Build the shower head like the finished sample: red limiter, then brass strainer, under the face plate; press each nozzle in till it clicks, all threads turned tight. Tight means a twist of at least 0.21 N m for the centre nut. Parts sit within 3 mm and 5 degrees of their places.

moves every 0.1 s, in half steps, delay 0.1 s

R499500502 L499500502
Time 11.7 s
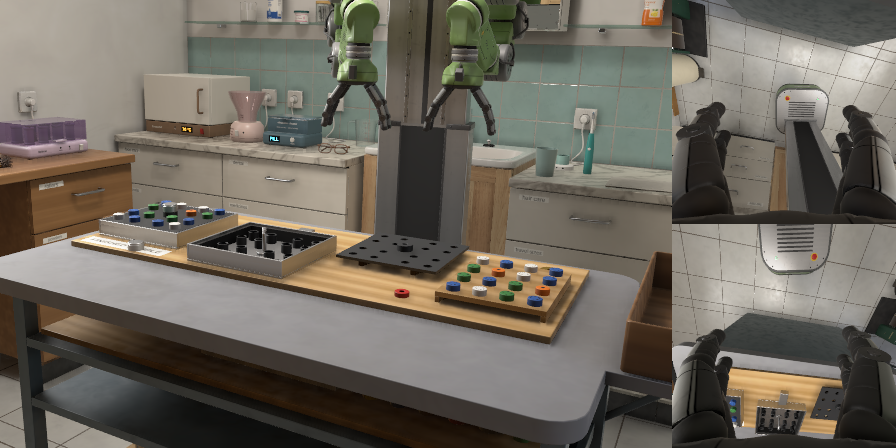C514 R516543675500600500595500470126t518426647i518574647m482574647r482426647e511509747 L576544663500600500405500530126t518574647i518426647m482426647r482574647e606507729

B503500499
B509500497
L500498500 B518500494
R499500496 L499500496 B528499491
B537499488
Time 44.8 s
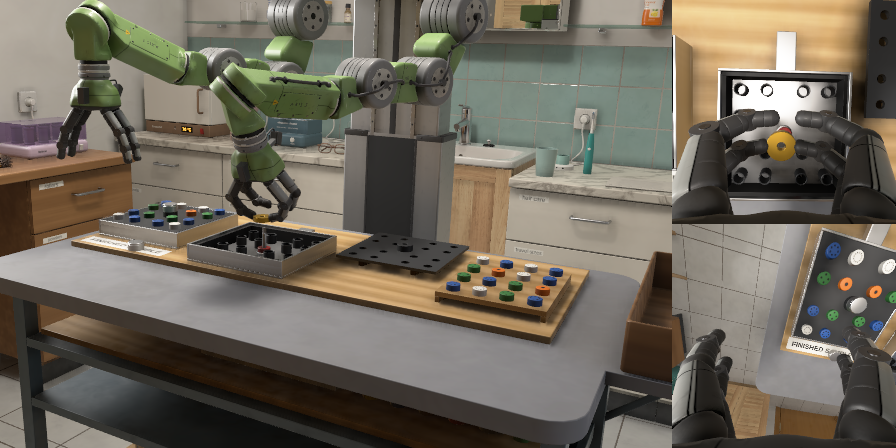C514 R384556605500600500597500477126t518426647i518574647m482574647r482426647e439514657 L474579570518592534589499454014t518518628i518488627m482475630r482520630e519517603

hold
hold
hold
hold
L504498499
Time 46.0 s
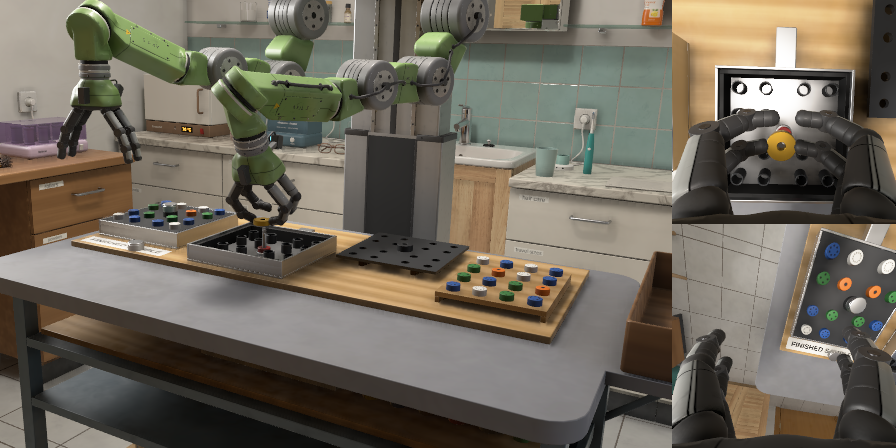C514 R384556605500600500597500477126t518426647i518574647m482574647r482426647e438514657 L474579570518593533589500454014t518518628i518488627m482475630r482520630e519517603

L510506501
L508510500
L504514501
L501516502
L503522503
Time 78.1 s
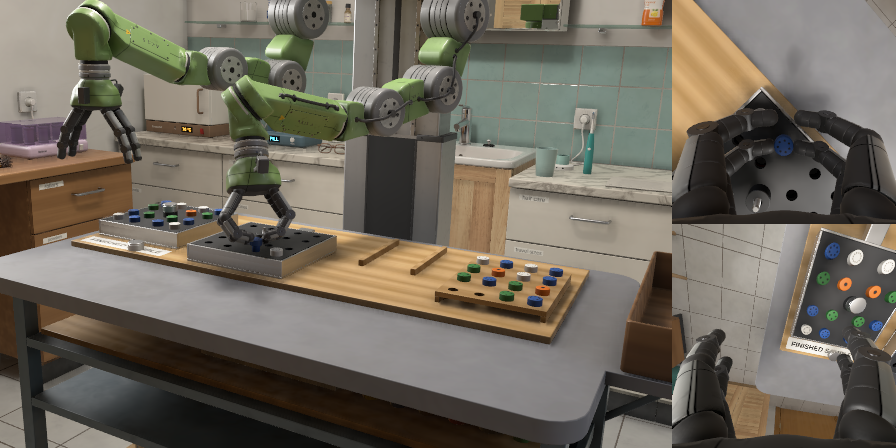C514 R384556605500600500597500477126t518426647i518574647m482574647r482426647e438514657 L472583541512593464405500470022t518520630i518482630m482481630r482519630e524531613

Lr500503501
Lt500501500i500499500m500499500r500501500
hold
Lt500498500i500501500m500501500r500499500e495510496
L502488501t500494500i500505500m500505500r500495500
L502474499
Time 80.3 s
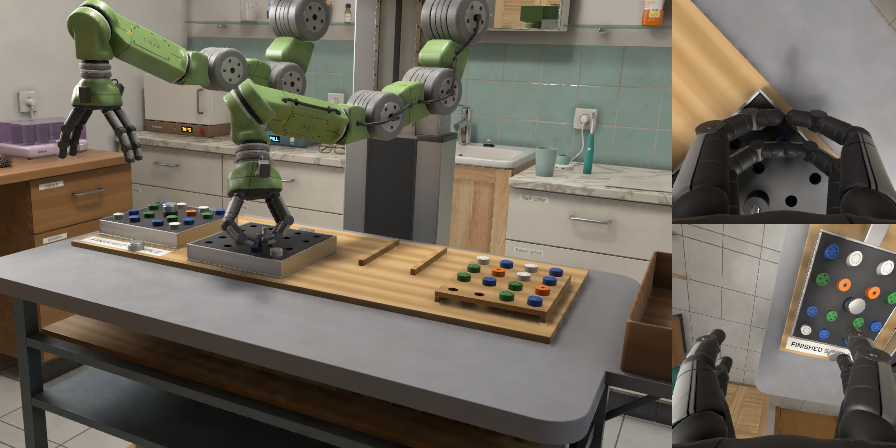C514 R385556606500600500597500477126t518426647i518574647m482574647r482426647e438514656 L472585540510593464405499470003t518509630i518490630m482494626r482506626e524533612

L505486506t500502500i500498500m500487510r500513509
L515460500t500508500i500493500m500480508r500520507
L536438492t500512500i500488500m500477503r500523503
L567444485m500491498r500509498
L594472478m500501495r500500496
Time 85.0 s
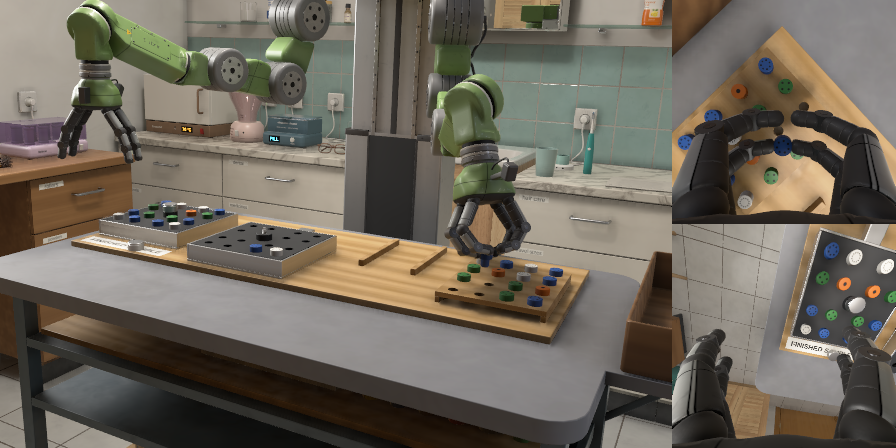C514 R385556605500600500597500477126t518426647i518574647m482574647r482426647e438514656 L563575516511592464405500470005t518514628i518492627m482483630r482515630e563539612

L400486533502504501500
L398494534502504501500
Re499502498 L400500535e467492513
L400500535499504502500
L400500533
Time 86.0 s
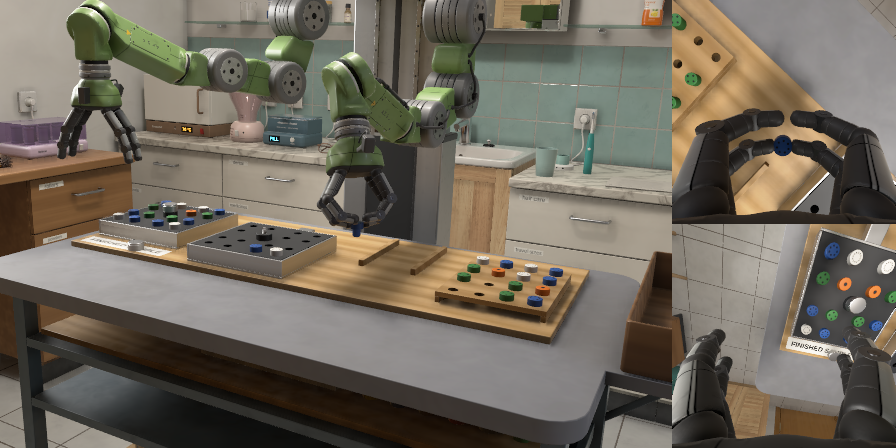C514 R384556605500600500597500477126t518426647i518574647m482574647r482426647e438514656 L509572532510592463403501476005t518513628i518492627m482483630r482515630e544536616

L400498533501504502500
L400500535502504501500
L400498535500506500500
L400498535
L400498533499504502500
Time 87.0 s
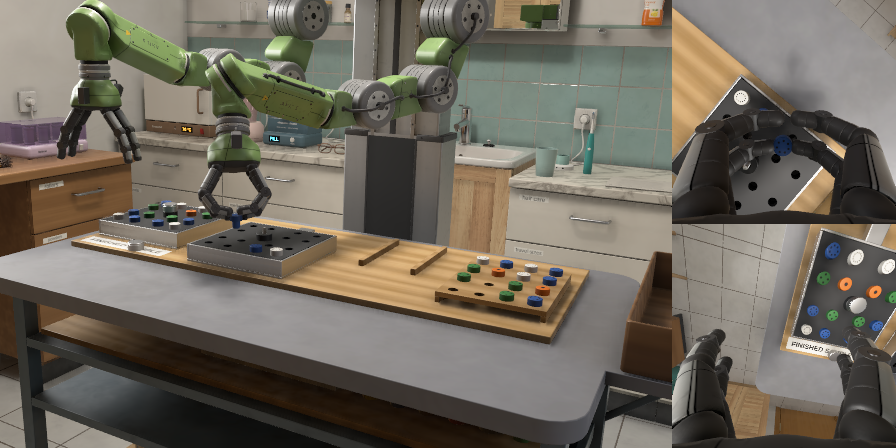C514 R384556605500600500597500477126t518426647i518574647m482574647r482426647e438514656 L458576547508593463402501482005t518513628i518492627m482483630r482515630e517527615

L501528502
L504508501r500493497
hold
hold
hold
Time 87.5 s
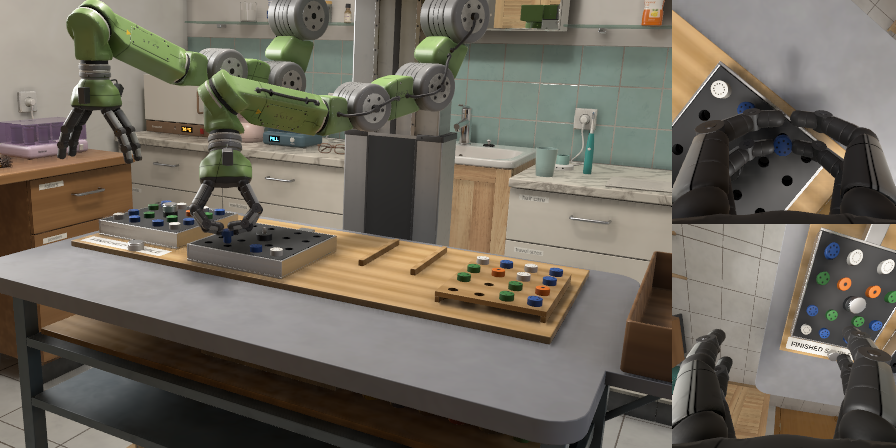C514 R384556605500600500597500477126t518426647i518574647m482574647r482426647e438514656 L457582548507593463402500482005t518513628i518492627m482483630r482515630e517529615

hold
L504498499
L507498498
hold
L504498501
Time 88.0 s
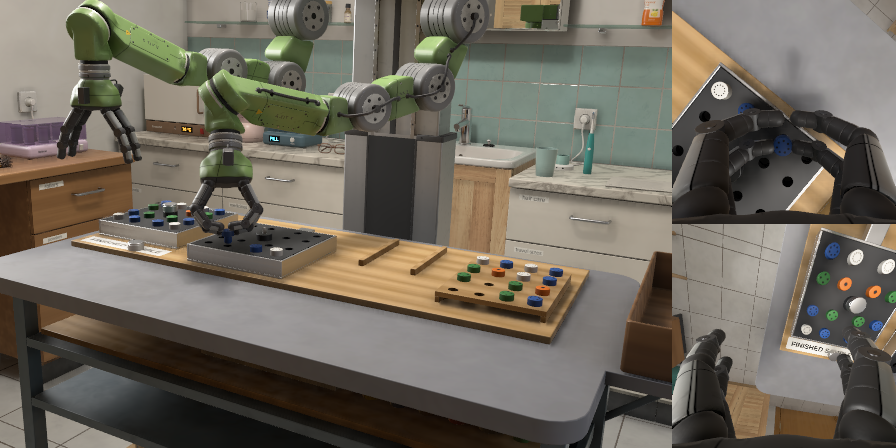C514 R384556605500600500597500477126t518426647i518574647m482574647r482426647e438514656 L458582547507593463402500482005t518513628i518492627m482483630r482515630e517529615

hold
hold
L502502501
L502506501
L501506502
L501504502m500507497
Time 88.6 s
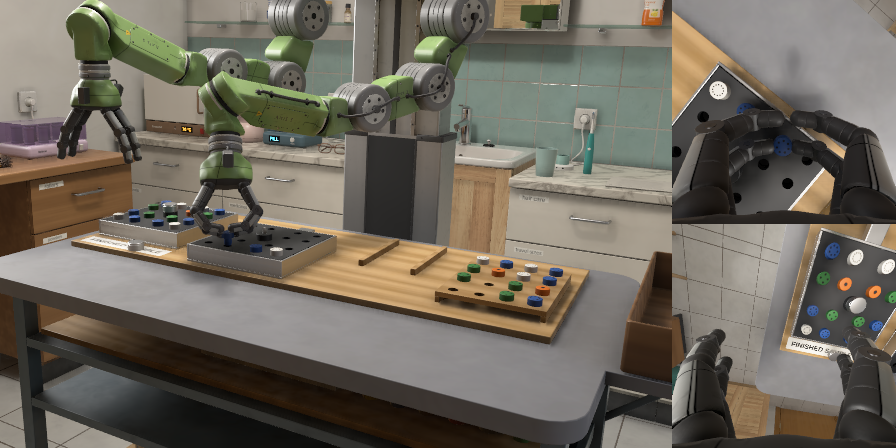C514 R384556605500600500597500477126t518426647i518574647m482574647r482426647e438514656 L458583548507593463402500482005t518513628i518492627m482483630r482515630e517529615

L502502501t500502501i500497501m500504498r500496498
L504502501t500505502i500491503m500499500r500502500
L504500501t500508502i500487503m500496501r500506501
Lm500496501r500506501
Lm500496501
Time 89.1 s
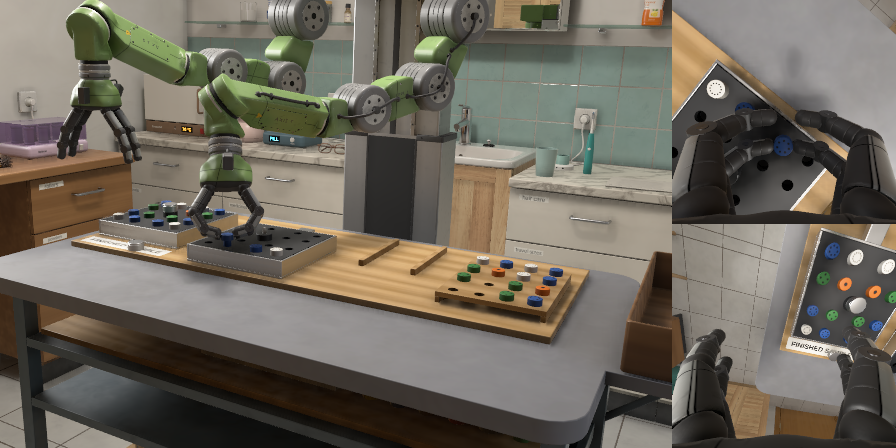C514 R384556605500600500597500477126t518426647i518574647m482574647r482426647e438514656 L458583548507593463402500482023t518521630i518481630m482480630r482520630e517530615

Lm500498500
hold
hold
L504482501t500495500i500502500m500503500r500497500
L504470501t500494500i500505500m500505500r500495500
L502476501r500495500
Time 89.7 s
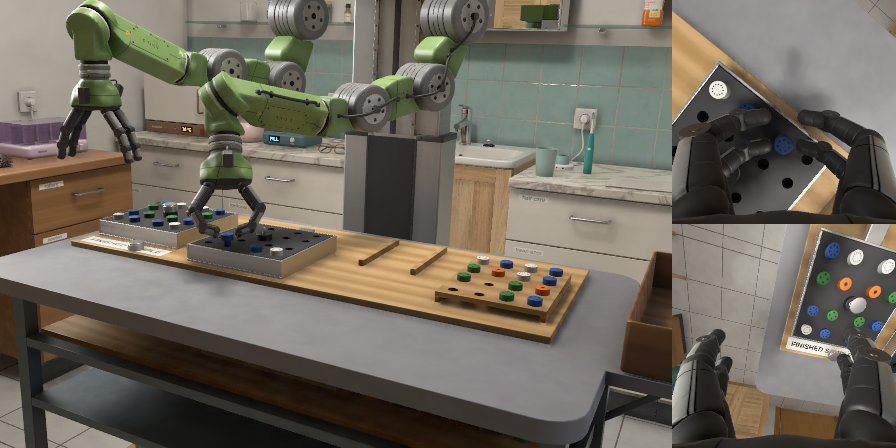C514 R384556605500600500597500477126t518426647i518574647m482574647r482426647e438514656 L457580548507593463402500482021t518518630i518481630m482480630r482520631e517529615

Lt500497500i500505500m500505500r500495500
Li500505500m500505500r500495500
Lt500498500i500505500m500505500r500495500
L504510499t500497500i500505500m500505500r500495500
L506522500t500497500m500504500r500496500
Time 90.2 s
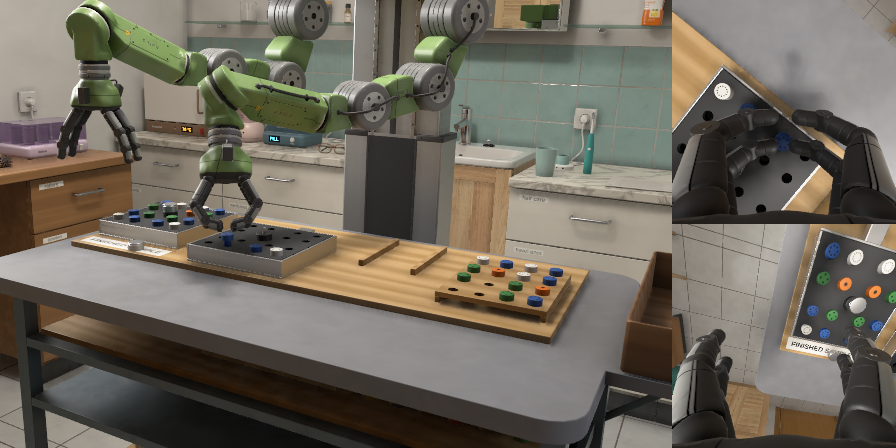C514 R384556605500600500597500477126t518426647i518574647m482574647r482426647e438514656 L457580547507593463402500482010t518514630i518488630m482488631r482512631e517529615

L506528500t500496500
L508534500t500500499i500502499m500502499r500498499
L508538500500500500500t500495497i500510495m500509496r500491496
L509542498t500490493i500517489m500516491r500484491
L511538499t500487491i500519486m500518490r500482490
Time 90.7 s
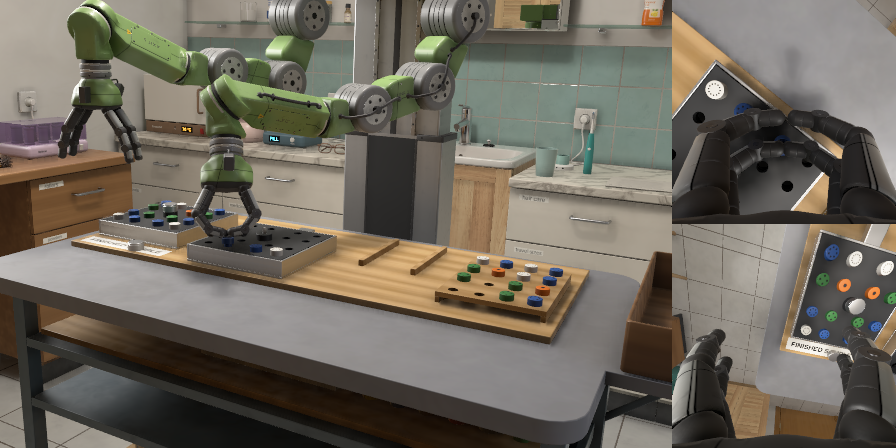C514 R385556606500600500597500477126t518426647i518574647m482574647r482426647e438514656 L457584548505593463402499483000t518508628i518496627m482494625r482506625e517530614

Lt500491495i500513492m500514495r500485494
Lt500496498i500507496m500509499r500491498
Lt500501501i500501500m500503503r500496502
L512532495t500504503i500493503m500495507r500505507
L512534493m500494509r500506508
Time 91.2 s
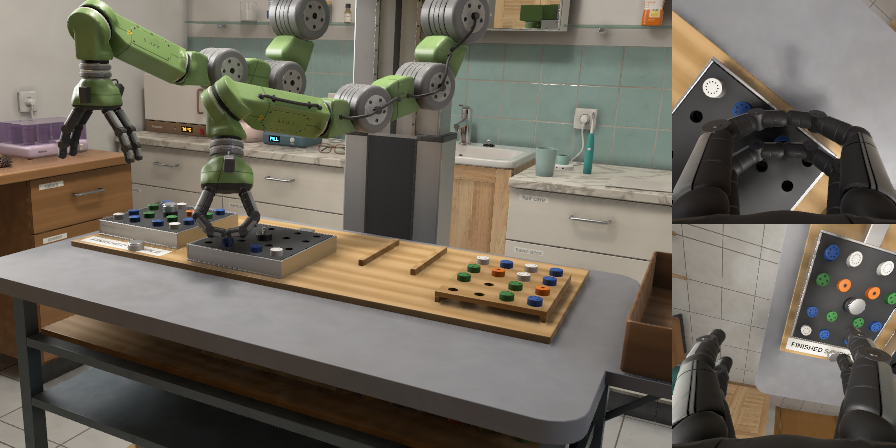C514 R385556606500600500597500477126t518426647i518574647m482574647r482426647e438514656 L457584548505593464402499483000t518509629i518495628m482494624r482506625e517530614

L514536489m500492510r500507509
Lt500500501m500491511r500508510
Lm500490512r500510511
Lm500488512r500511511
Lm500487513r500512512
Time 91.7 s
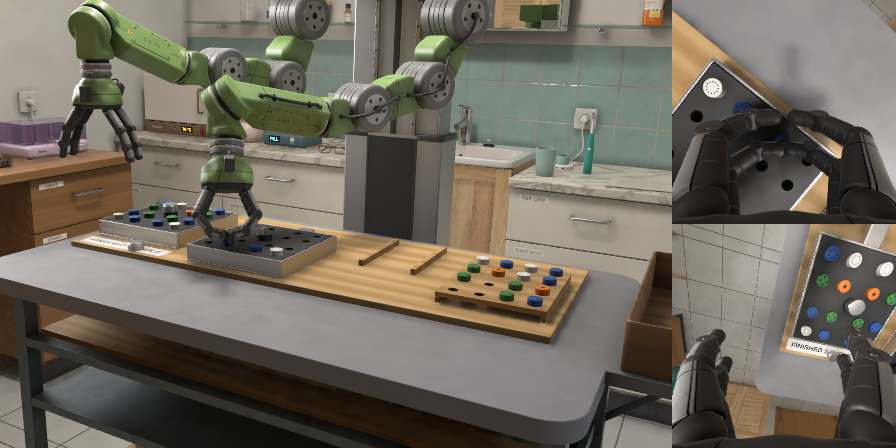C514 R385555606500600500597500477126t518426647i518574647m482574647r482426647e438514656 L457584548505593464402498483005t518511631i518490630m482494626r482506626e517530614

Li500500501m500486513r500513512
L515540486m500484514r500514512
L515544484t500499500i500501500m500483513r500515512
L517546486m500482513r500515511
Lm500484511
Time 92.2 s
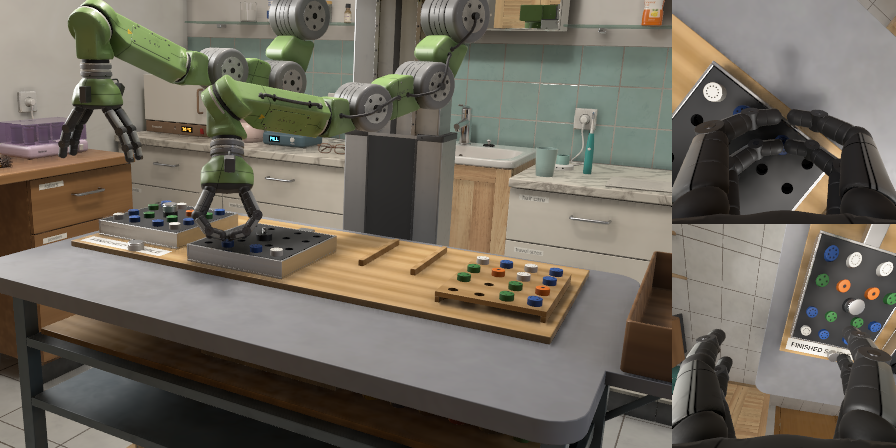C514 R385555606500600500597500477126t518426647i518574647m482574647r482426647e438514656 L458584546505593464402498483004t518510631i518490631m482492630r482509630e517530613

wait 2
L514544496r500512509
hold
L510528501
L503504509
L511474512t500506500i500494500m500478509r500518508
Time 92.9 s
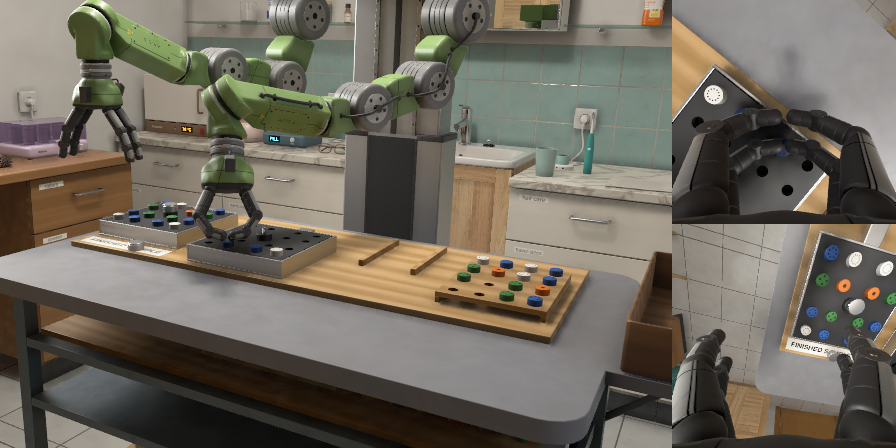C514 R385556606500600500597500477126t518426647i518574647m482574647r482426647e438514656 L458584546505593464402499482003t518510631i518490631m482491632r482510632e517529613

L531444509t500512500i500489500m500472505r500525504
L561440504496498499500t500511500i500489500m500486497r500509496
L595466503498496499500m500503493r500498493
L617492500498496499500m500510493r500493494
L620500496500496500500r500495496
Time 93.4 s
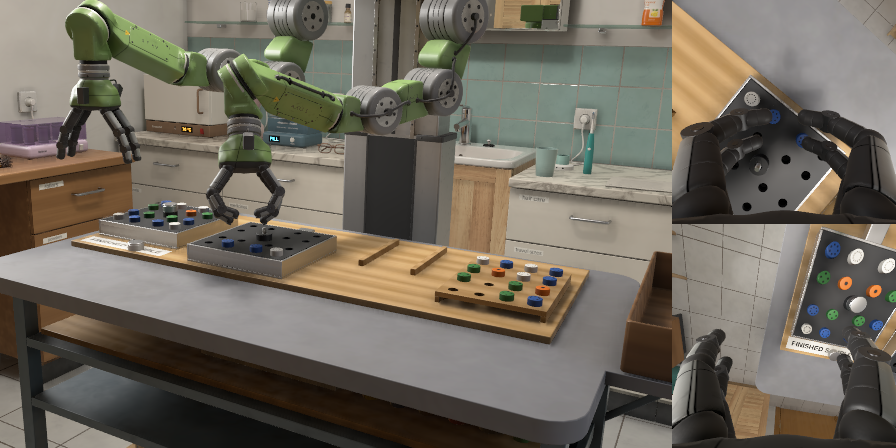C514 R384556605500600500597500477126t518426647i518574647m482574647r482426647e438514656 L469574547507593463402500481026t518521631i518480630m482469635r482527634e525532617

L619502494501494498500
L617502493m500502499
L619502494501496498500r500499500
L620500496501496498500
L620500496501494498500
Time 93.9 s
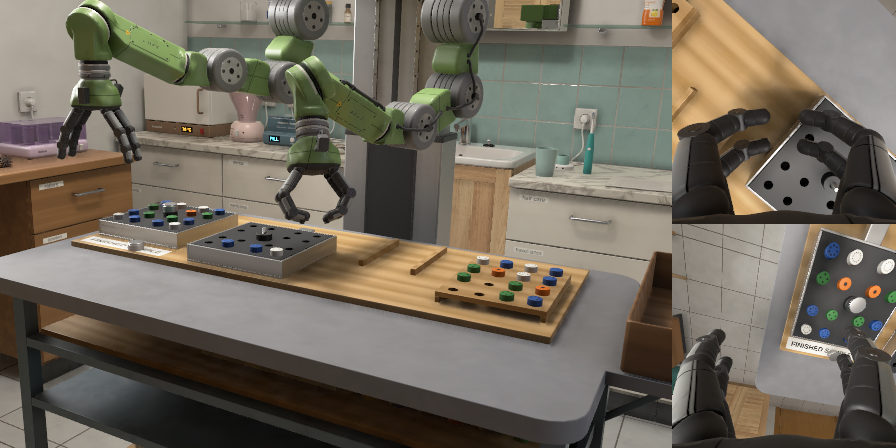C514 R384556605500600500597500477126t518426647i518574647m482574647r482426647e438514656 L502575546508593463402499478027t518522631i518478631m482478631r482522631e547541625

L618500496
L619502494501496498500
L619502494501496498500
L618502496499494498500
L618502496
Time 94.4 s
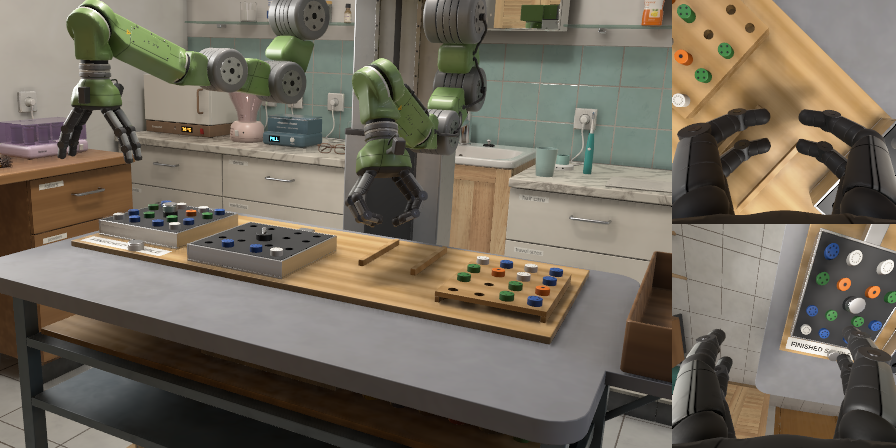C514 R384556605500600500597500477126t518426647i518574647m482574647r482426647e438514656 L533575544509593464403499474027t518522631i518478631m482478631r482522631e560544633

L616500497500496500500
L616500497500496500500
L609506497501494498500
L599512496
L574528497501496498500
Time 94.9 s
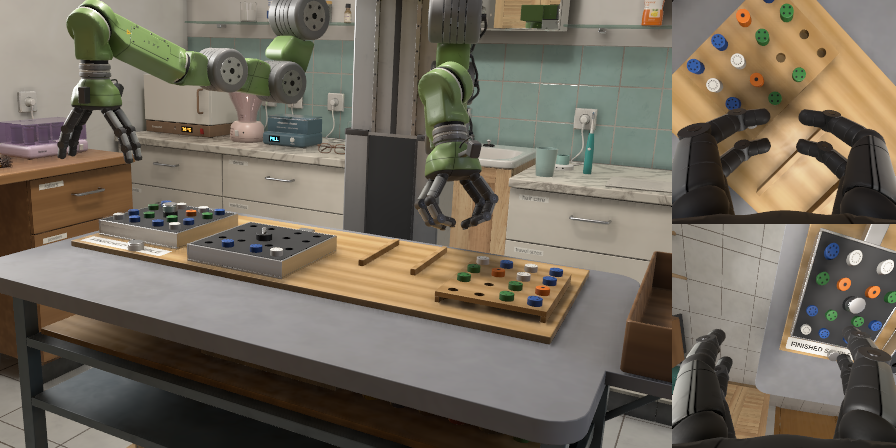C514 R385556605500600500597500477126t518426647i518574647m482574647r482426647e438514656 L563576544510593464404499471027t518522631i518478631m482478631r482522631e566545638

L547546497
L523556499
L510554501498500499500
L503538503
hold
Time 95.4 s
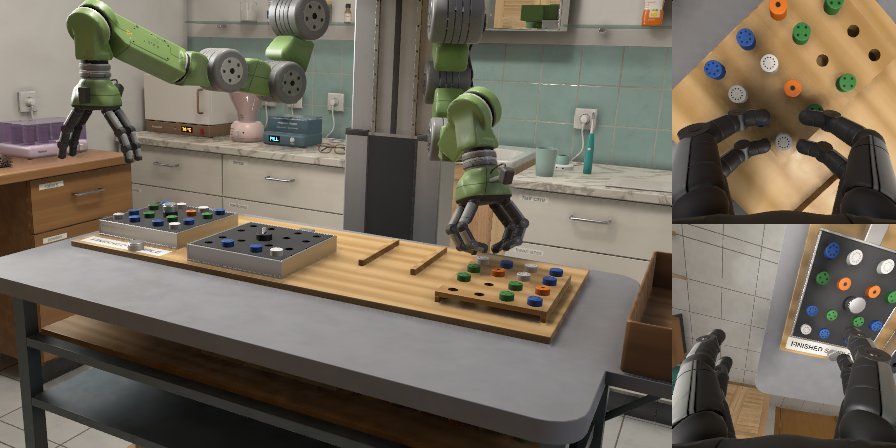C514 R384556605500600500597500477126t518426647i518574647m482574647r482426647e438514656 L572588543511593464405500470027t518522631i518478631m482478631r482522631e567549640

L499502502
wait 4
L501500502
hold
hold
L499500502m500501500
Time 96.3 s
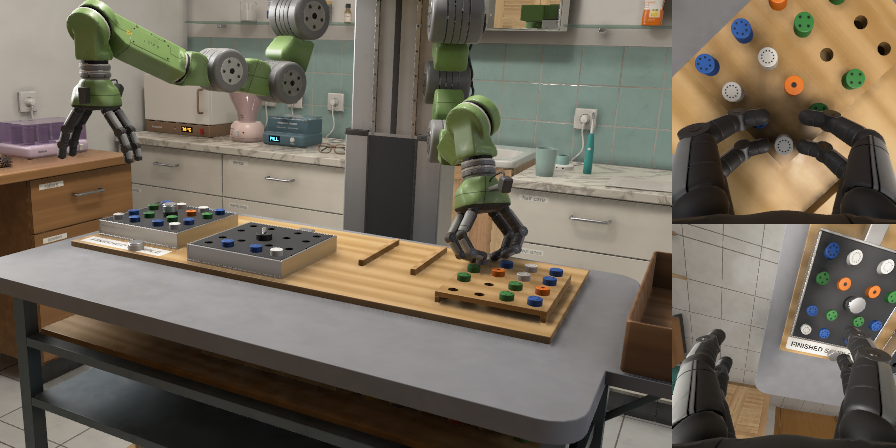C514 R384556605500600500597500477126t518426647i518574647m482574647r482426647e438514656 L572589543511593464405500470027t518522631i518478631m482478631r482522631e567549641

L499504502t500495500i500505500m500505500r500495500
L499508502m500505500
Li500505500m500505500r500495500
Lt500497500i500505500m500505500r500495500
Li500503500m500500501
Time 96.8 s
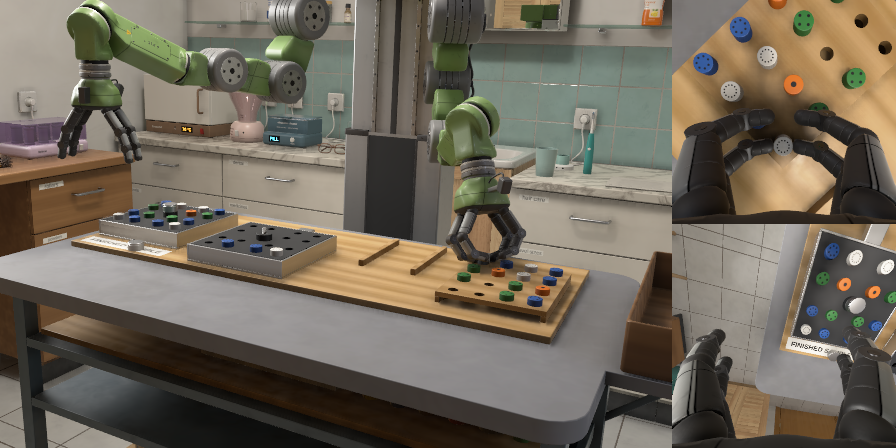C514 R385556605500600500597500477126t518426647i518574647m482574647r482426647e438514656 L571590543511593464405500470018t518517631i518483631m482482631r482517630e567549641

Lt500502500i500501500m500501500r500499500
Lt500501498i500502498m500504498r500497498
L499500502t500498498i500505497m500508497r500494497
L499480502t500496497i500507496m500509496r500492496
L499450502
L488422505i500503499m500508497
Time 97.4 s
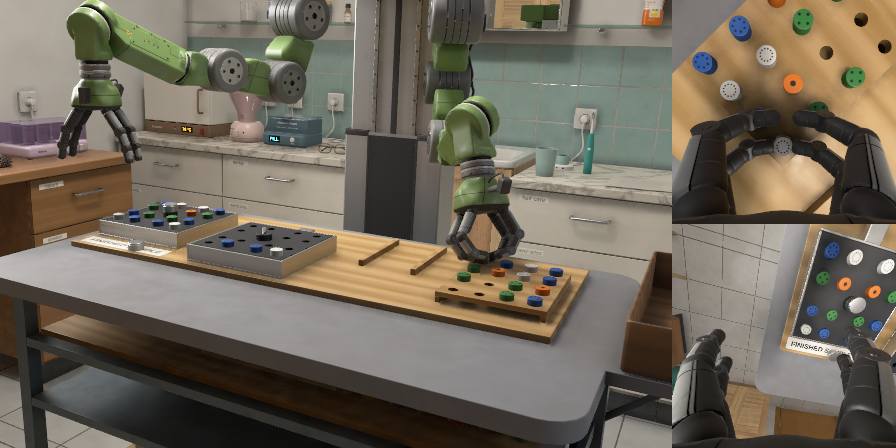C514 R384556605500600500597500477126t518426647i518574647m482574647r482426647e438514656 L571587543511593464405500470007t518514628i518491627m482483630r482516630e567548640

L471410506
L442424506500504500500t500500501
L416448508500510500500
L399476509502512501500
L393492510502510501500
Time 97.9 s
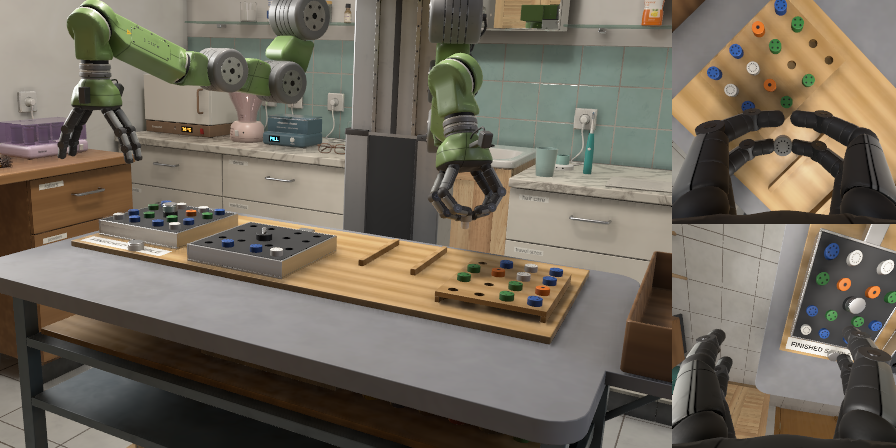C514 R384556605500600500597500477126t518426647i518574647m482574647r482426647e438514656 L557569545510592463403500474005t518513628i518492627m482483630r482516630e564542636

L393498510500510500500
L392498511499510502500
L394498512499510502500
L395498510499510502500
L393500510499512502500
